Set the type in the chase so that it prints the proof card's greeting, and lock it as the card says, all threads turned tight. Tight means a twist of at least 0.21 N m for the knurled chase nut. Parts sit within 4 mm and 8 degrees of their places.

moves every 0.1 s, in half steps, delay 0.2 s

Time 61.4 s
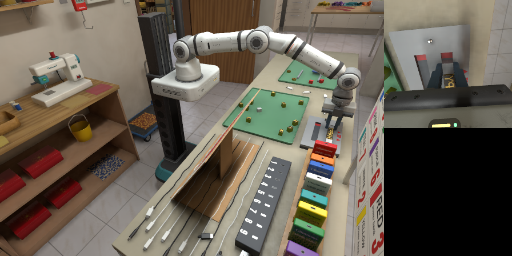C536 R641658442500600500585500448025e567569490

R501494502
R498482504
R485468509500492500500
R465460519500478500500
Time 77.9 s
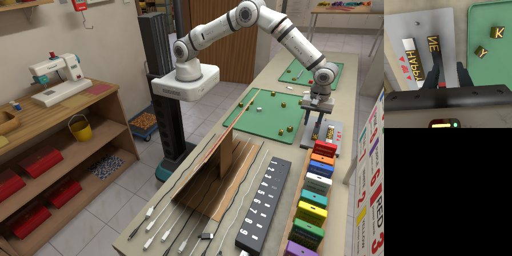C536 R616650443501600500416501554034e555542489

R486498632500504500500
R486498632501504502500
R487500631501506502500
R486502632502506499500
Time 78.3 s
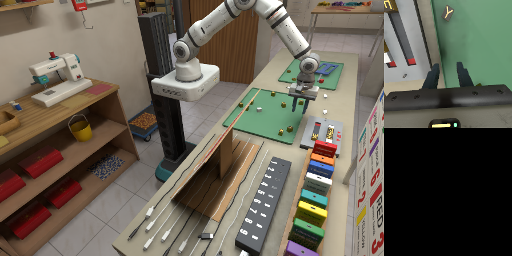C536 R613650470500600499417501556034e554528503

R484500630502504499500
R484498630502504499500
R487500631501504502500
R486502632501504502500
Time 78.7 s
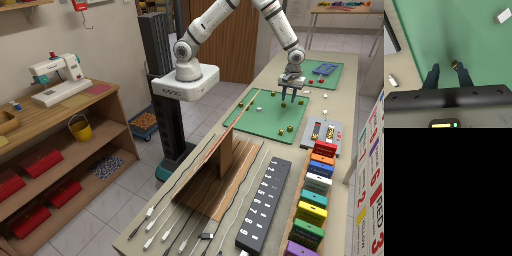C536 R610650497500600500419501559034e554520516

R486504625502504499500
R486510613502504499500
R489514588
R495520554501502502500
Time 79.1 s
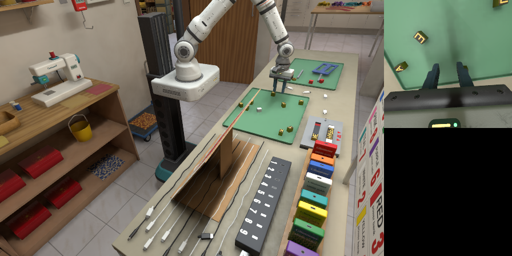C536 R606650523500600500421501561034e554515531

R498518524
hold
hold
hold
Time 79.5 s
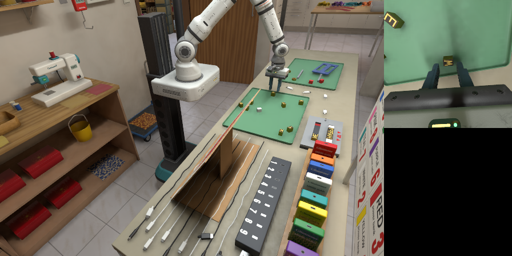C536 R605654533500600500422500562034e556516538

hold
R500510500
R497522499500498500500
R497528499
R499526498
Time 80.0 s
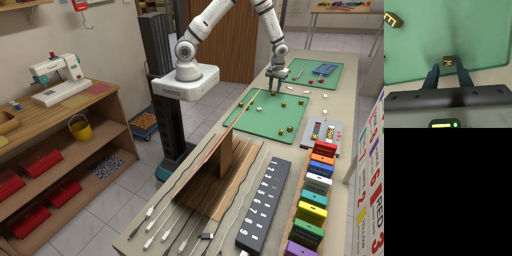C536 R605654533500600500422500562034e556517538

R502514499
R500506500
hold
R498500501500500500482
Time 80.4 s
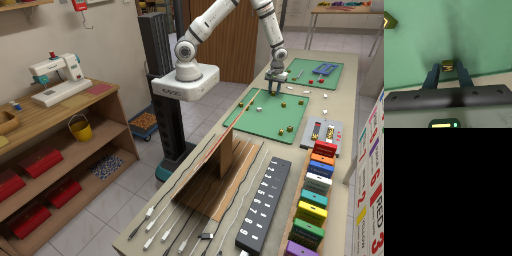C536 R605659533500600500421500562034e559520537

R500500500
hold
hold
hold
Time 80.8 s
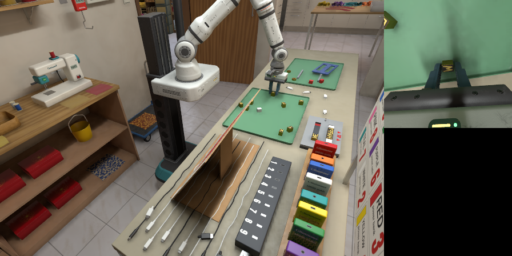C536 R605660533500600500421500562023e559520537

hold
R500500500500500500494
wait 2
R499486498
R500470493
R502448473
R509438448500498500500
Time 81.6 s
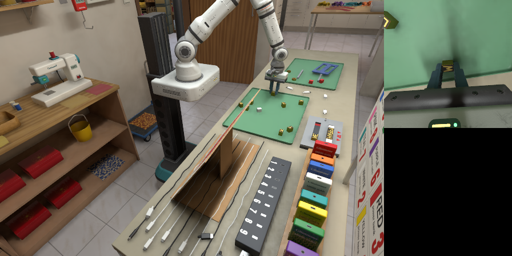C536 R605658533500600500421500562021e559519537

R513450413500496500500
R516472386500496500500
R517492371500496500500
R518498370
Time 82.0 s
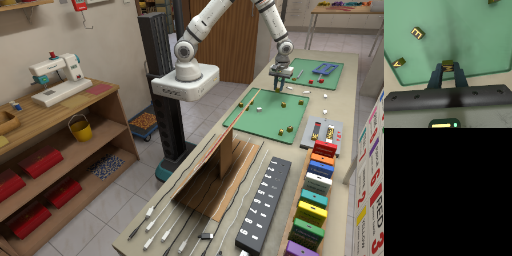C536 R607648520500600500420500560021e553514532

R518500370497496499500
R518498370497496499500
R518498370498496501500
R518498370500496500500
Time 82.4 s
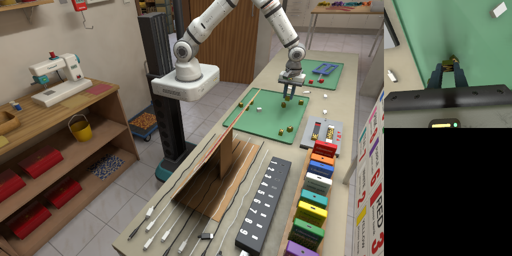C536 R611647493500600500419500558021e553519518

R519500372500496500500
R518500370499496498500
R518500370497496499500
R518500373497496499500
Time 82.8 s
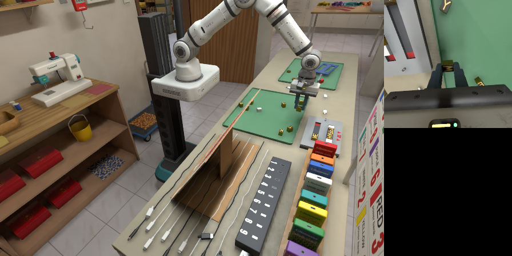C536 R615647467500600501417499556021e554527504

R518506385498496501500
R515510400500496500500
R510516431
R505516462
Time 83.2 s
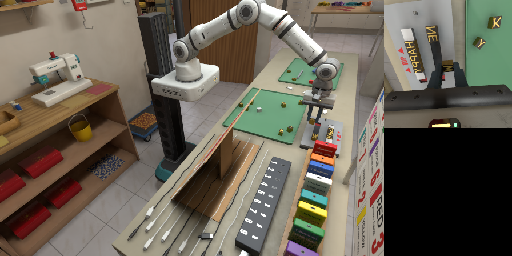C536 R619648442500600500415499553021e555540492

R502512487
R501504497
hold
hold
